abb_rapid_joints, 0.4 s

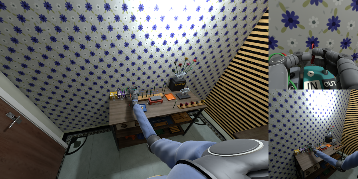R joints 24 3 -1 68 17 -6 93, 1099 -383 133, 95 -31 -7, -31 -95 0, 1, tips 0 -15 160, 15 6 161, -15 12 161. Torso joints 932. Base. Head -20 38. Camera 139 -35 900, 74 -27 -62, -34 -94 0
MoveAbsJ [23.7,3.2,-0.6,67.8,17.0,-6.1,92.5], vmax, fine, tool0;
g_MoveTo 0.9;
Set_thumb [0.0,-14.6,159.8];
Set_index [15.2,5.6,161.2];
Set_middle [-15.2,12.1,160.9];
Set_torso [931.8];
Set_base [0.0,0.0,0.0];
Set_head [-20.1,38.2];

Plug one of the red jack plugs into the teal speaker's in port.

MoveAbsJ [23.0,2.7,-0.3,68.3,16.9,-5.8,93.1], vmax, fine, tool0;
g_MoveTo 0.0;
Set_thumb [0.0,9.2,142.2];
Set_index [15.2,-13.3,147.7];
Set_middle [-15.2,-8.7,148.4];
